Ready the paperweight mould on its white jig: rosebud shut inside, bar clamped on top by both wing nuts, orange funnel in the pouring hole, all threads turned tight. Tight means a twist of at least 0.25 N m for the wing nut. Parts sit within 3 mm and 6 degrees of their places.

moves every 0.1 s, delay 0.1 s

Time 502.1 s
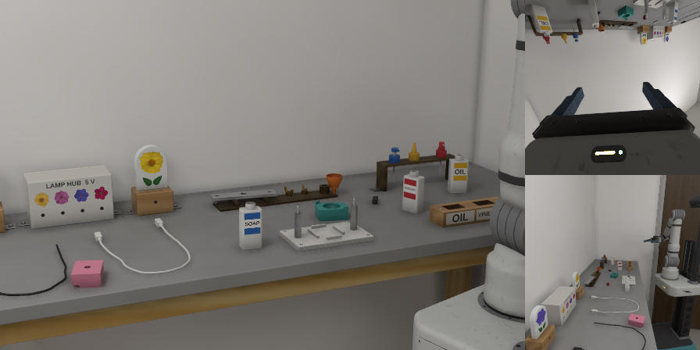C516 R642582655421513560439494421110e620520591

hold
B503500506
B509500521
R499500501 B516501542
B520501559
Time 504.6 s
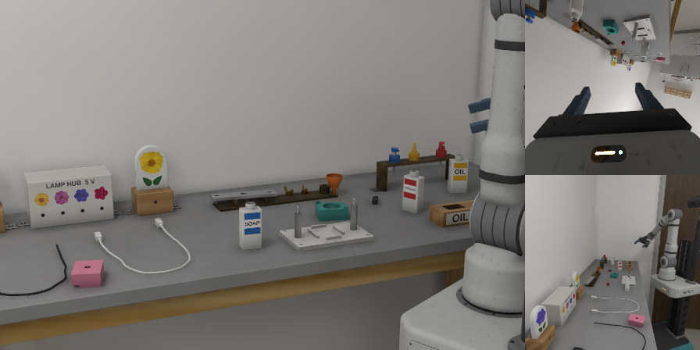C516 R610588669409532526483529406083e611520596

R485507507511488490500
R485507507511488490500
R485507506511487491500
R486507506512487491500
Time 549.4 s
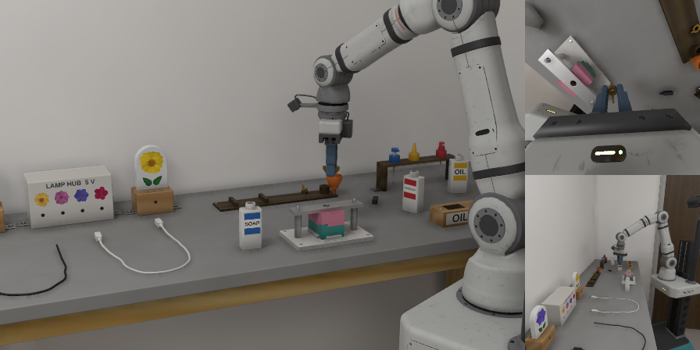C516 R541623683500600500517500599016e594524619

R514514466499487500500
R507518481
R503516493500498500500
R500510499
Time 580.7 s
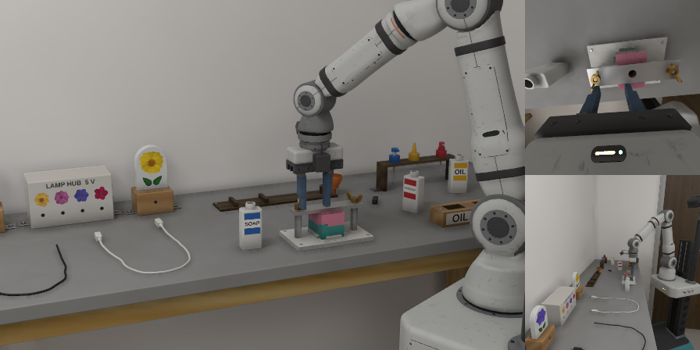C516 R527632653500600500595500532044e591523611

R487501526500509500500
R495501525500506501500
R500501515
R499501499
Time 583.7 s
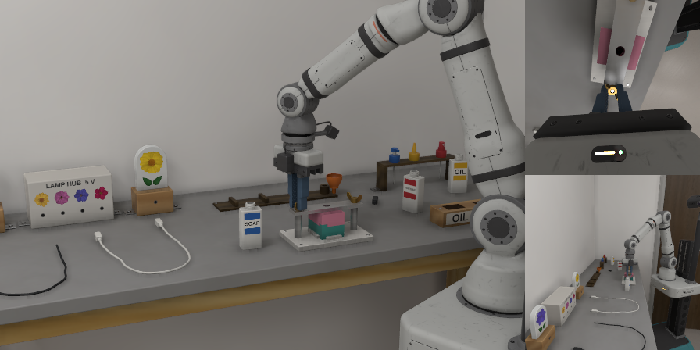C516 R520633656501600499559499419016e585526615

R500500500500502500517
hold
hold
hold
hold
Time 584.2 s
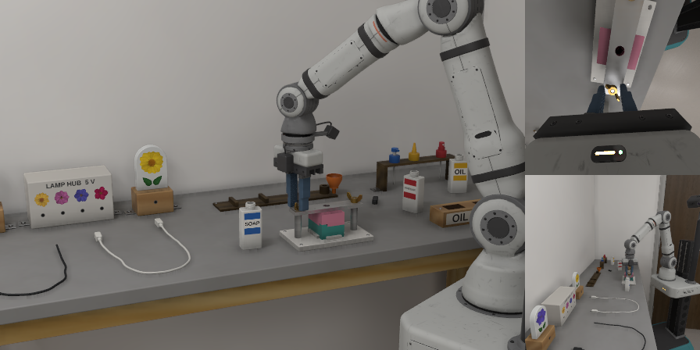C516 R520633657501600499558499418032e585526615

hold
R500496500
R500490500
R502483505501498500500
R505478513501494499500
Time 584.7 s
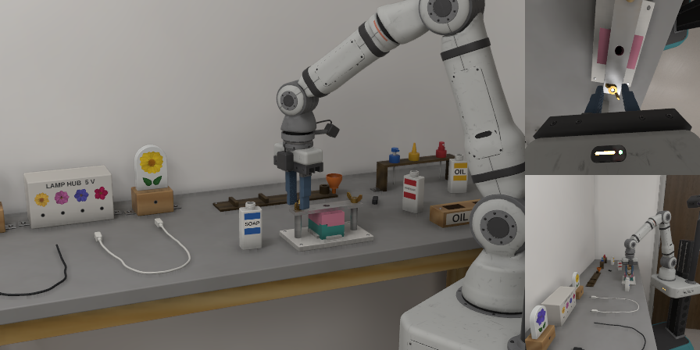C516 R520631657501600499557499418033e586525615

R509481523502489498531
R513490533502484497500
R515498538503482496500
R515501540504481496500
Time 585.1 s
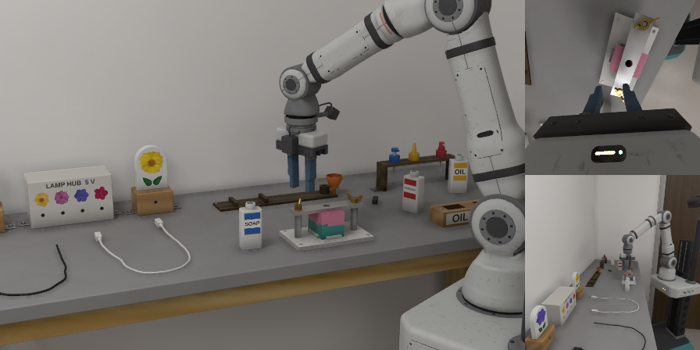C516 R523625665503600502568500427042e588525615

R515501539504481497500
R515501539504481497500
R515501539504481498500
R514501539505481498500
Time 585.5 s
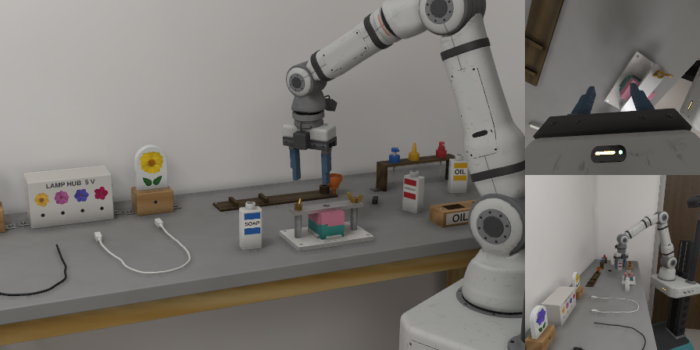C516 R529625681506600508585499448064e587526621

R515500539505481498500
R514500539505481498500
R514500540505481499500
R514501539505481499500
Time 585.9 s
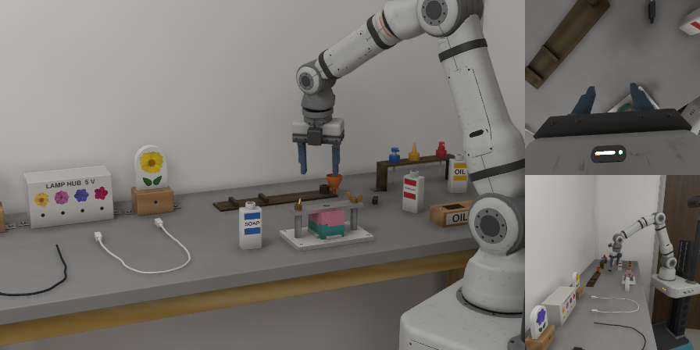C516 R535625698505599516596500473064e587528626

R514500539505481499500
R514500539505481500500
R514501539505481500500
R513500539505481501500
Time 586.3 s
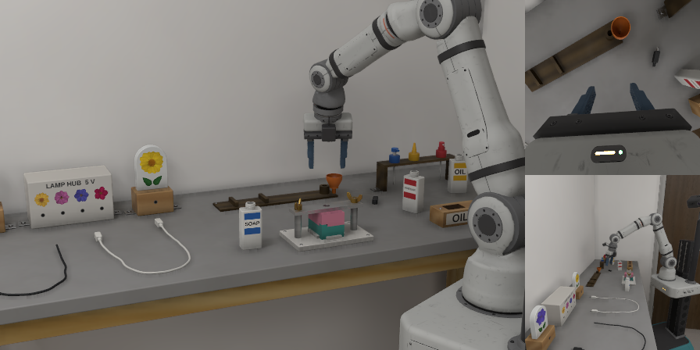C516 R540625714500597523600500500064e588529632

R513500538505481501500
R513500539505481501500
R511505536505483501500
R508513532504486501500
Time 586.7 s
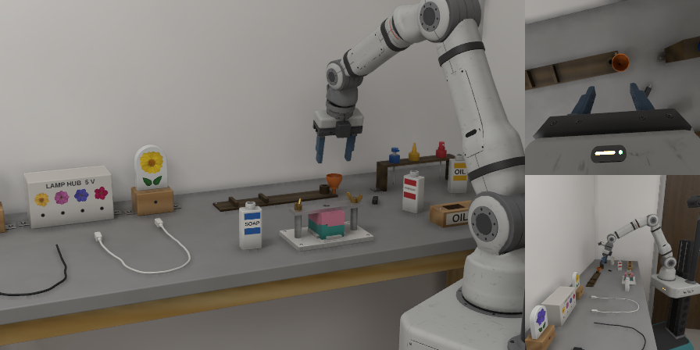C516 R546625730492595529596500527064e590532639

R505517523503490501500
R502517513
R500512504
R499505501
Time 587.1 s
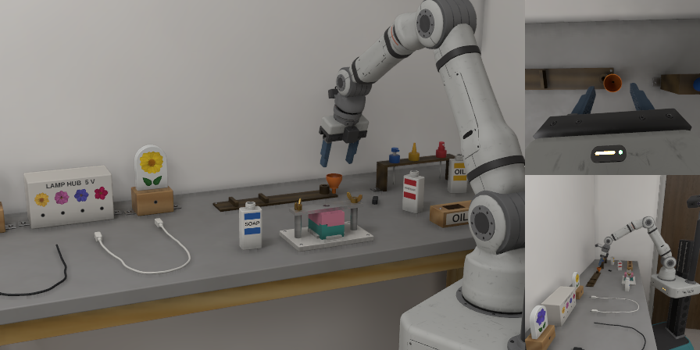C516 R548632740486594531591500541064e590536647

hold
hold
hold
R500504500
R499509501
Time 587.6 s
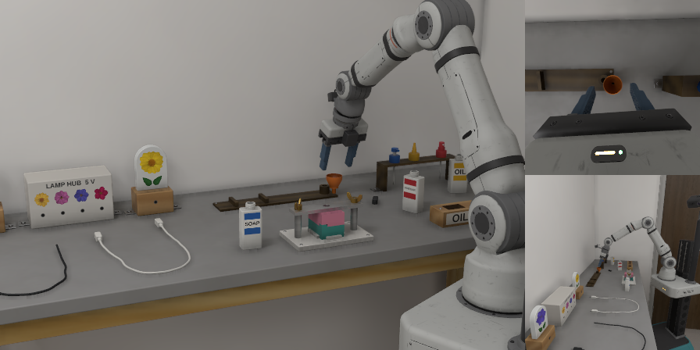C516 R548633741486594531591500541064e590536648

R498516503
R497519505
R498518505
R498513504
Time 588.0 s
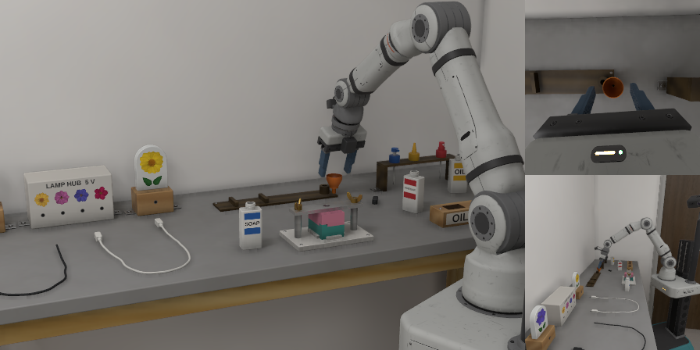C516 R547639742486594531591500541064e588539650

R499506502
hold
hold
R500499500500500500472
hold
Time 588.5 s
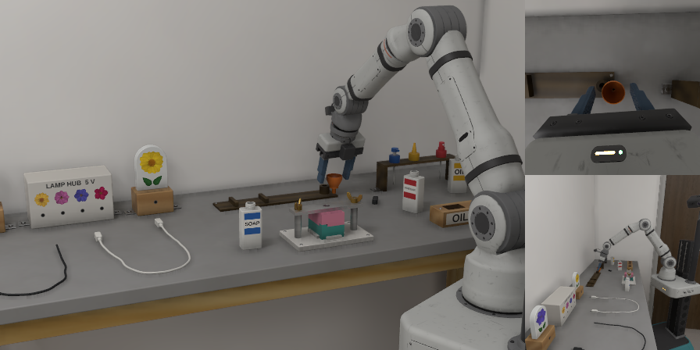C516 R546642743486594531591500541064e587540653

hold
hold
hold
hold
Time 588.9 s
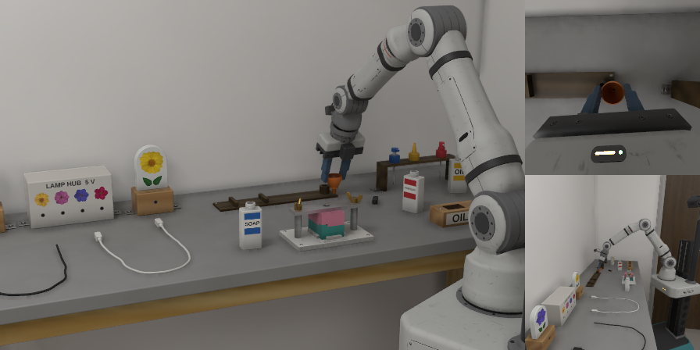C516 R546642743486594531591500541041e587540653

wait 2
R500496500
R500490500
R500479496
R499467489500499500500
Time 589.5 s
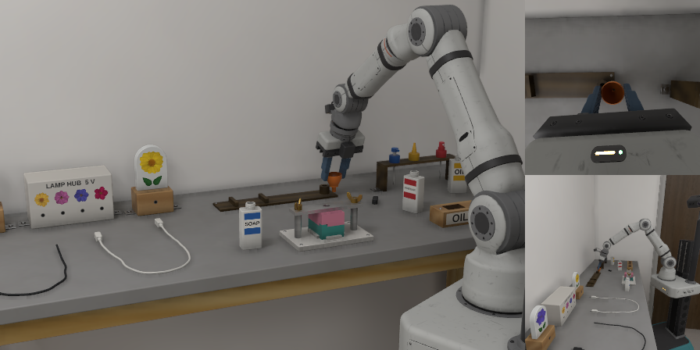C516 R546640743486594531591500541041e588540652

R497461477500498500500
R494463464500497500500
R492469454500496500500
R492474449500496500500
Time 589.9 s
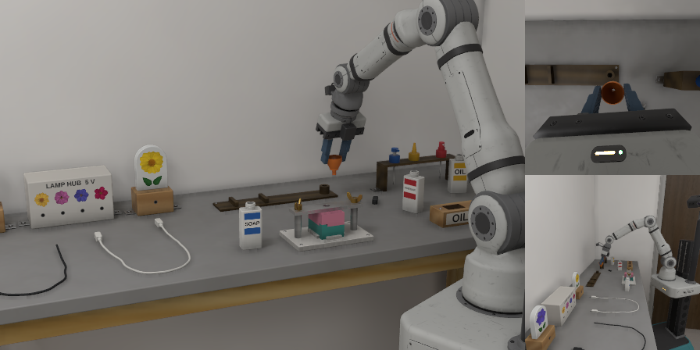C516 R545626734485594531590500543041e591533641

R492481446499496500500
R491486444499496500500
R490491444499497500500
R490494443499497500500
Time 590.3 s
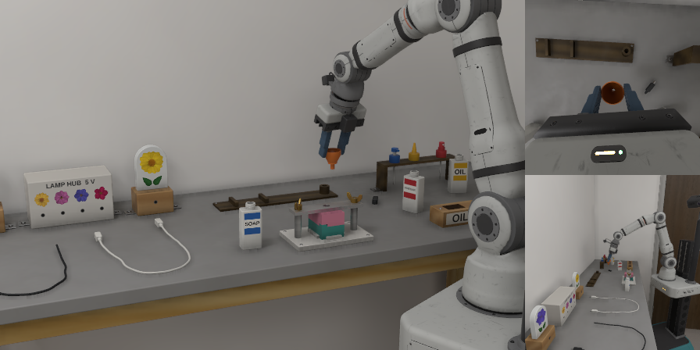C516 R542618712483594530588500548041e596525624

R491497443499496500500
R491498443499496500500
R491499442499496500500
R490500442499496500500
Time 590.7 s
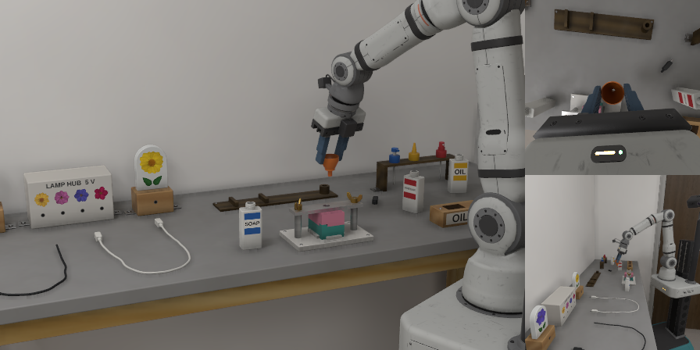C516 R538616689482594529585500552041e603521609

R491504447499496500500
R492511455499497500500
R495517470
R497519486
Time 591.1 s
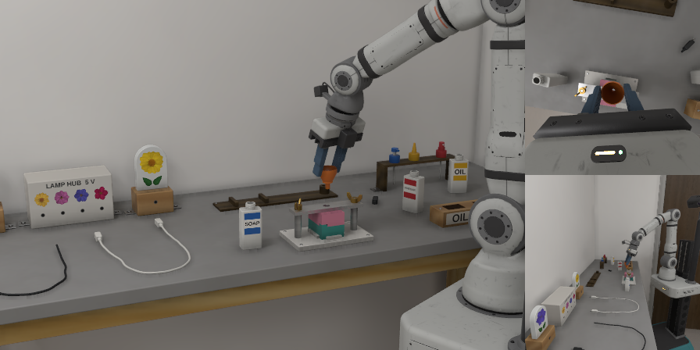C516 R535618667481594528582500557041e609520600

R499514497
R500507500
hold
hold
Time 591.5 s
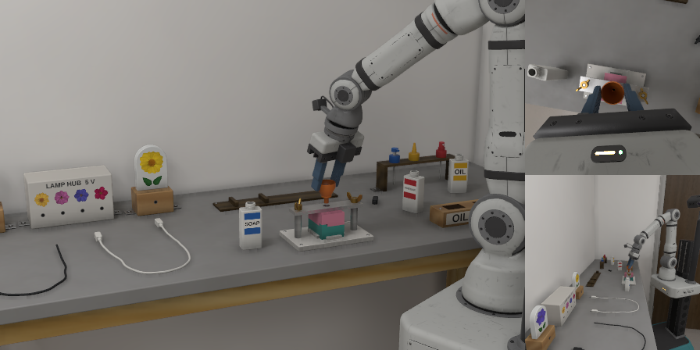C516 R534624664481594527582500557041e608520601

hold
R500501500499500502500
R500502500498500503500
R501504501498500502500
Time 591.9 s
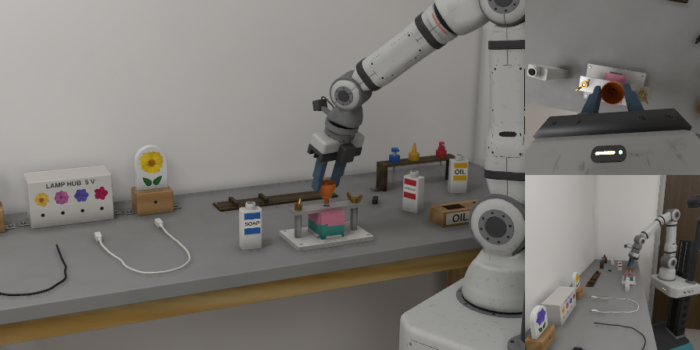C516 R534624664480594527582501557041e608520601

R500506501499500501500
R499507500
R500508500
R500508500
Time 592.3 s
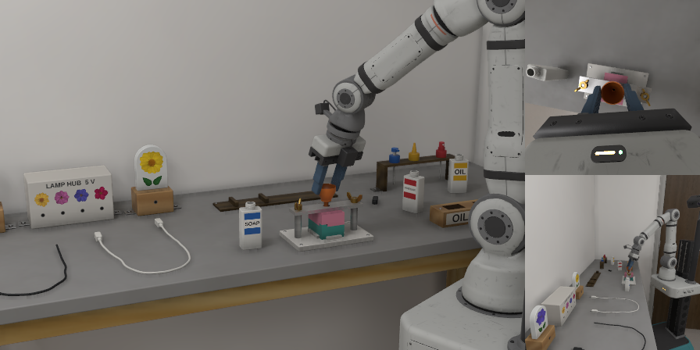C516 R534626664478594525582504557041e608520601

R500507500
R500504499
hold
hold
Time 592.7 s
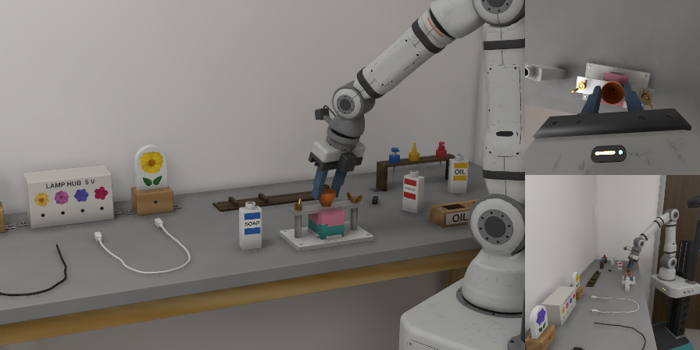C516 R534629664478594525582504557041e606520602

hold
R500501500500500500512
hold
hold
hold
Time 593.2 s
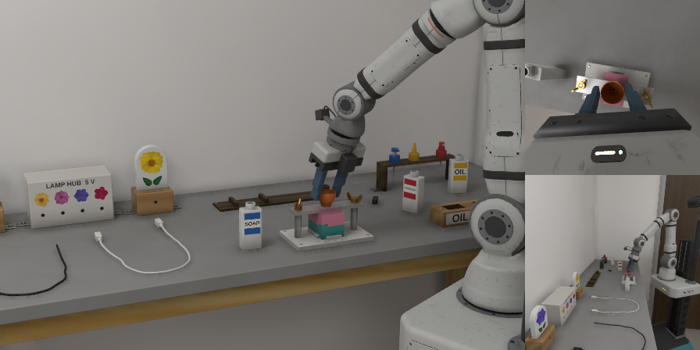C516 R535629664478594525582504557051e606520602

R500498500
R500493500
R500486500
R502473499
